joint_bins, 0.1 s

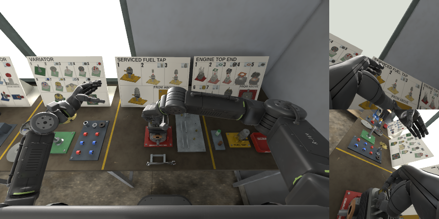R joints 66 27 -84 111 56 -57 21, 431 56 184, 0 0 -100, 42 91 0, 0, tips 15 30 91, 15 48 93, 5 36 60, -8 33 54, -18 33 48. L joints -7 34 14 116 85 -37 32, 504 256 298, 38 -90 -22, -92 -35 -17, 81, tips 13 10 103, 18 -89 104, 3 -89 105, -11 -90 102, -24 -88 86. Torso joints 814. Base. Head 0 53. Camera 128 1 676, 60 0 -80, 0 -100 0

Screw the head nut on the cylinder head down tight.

128 128 128 128 128 128 128 12 128 126 128 128 130 128 128 128 128 128 128 128 128 128 128 128 128 128 128 128 128 128 255 128 128 128 128 128 128 128 128 128 128 128 128 128 128 128 128 128 128 128 128 128
